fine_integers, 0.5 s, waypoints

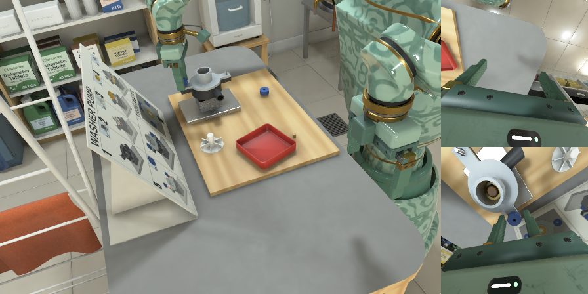R 617 -150 121, -1 1 -100, 38 93 1, 38. L 392 365 169, 0 0 -100, 0 100 0, 110. Base. Camera 736 750 658, -16 -74 -66, -94 31 -11
61680,-15048,12146,-6027,-30745,-108,3826,39222,36495,16854,14,-31406,13,11000,0,0,0

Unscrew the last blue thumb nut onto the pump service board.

61661,-15105,12110,-20338,-23824,-27,3826,39213,36485,16862,14,-31413,9,11000,-4,11,0
